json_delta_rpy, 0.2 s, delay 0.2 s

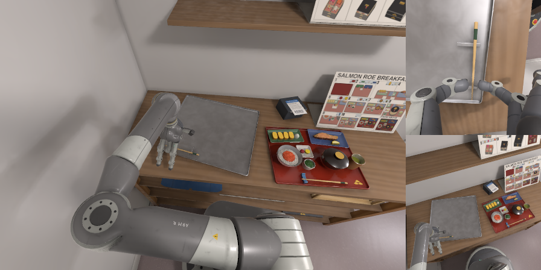R 417 386 55, 0 0 -100, -99 13 0, 17, tips 0 -21 158, 30 124 157, 0 19 160, -30 124 157. Base. Camera 11 171 767, 56 11 -82, 19 -98 0

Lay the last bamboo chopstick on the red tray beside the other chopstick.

{"arm": {"position": {"x": 0.2, "y": -0.4, "z": -10.6}}}
